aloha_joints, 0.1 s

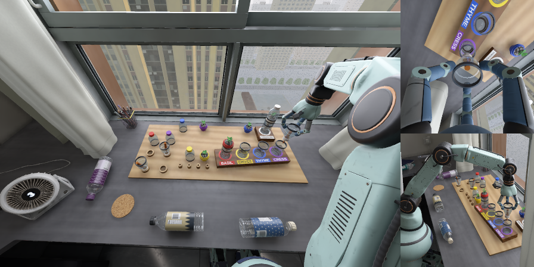R joints 24 26 75 4 70 -31, 505 -220 238, 0 0 -100, 99 10 0, 51, tips 0 -33 146, 30 17 146, -29 16 147. Torso joints 204. Base. Camera 55 212 691, 67 1 -74, 2 -100 0
[0.416, 0.450, 1.304, 0.074, 1.222, -0.537, 0.36, 0.000, -0.033, 0.146, 0.030, 0.017, 0.146, -0.029, 0.016, 0.147, 0.204, 0.000, 0.000, 0.000]

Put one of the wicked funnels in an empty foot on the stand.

[0.414, 0.458, 1.312, 0.074, 1.205, -0.536, 0.26, 0.000, -0.029, 0.145, 0.023, 0.013, 0.145, -0.023, 0.013, 0.145, 0.204, 0.000, 0.000, 0.000]
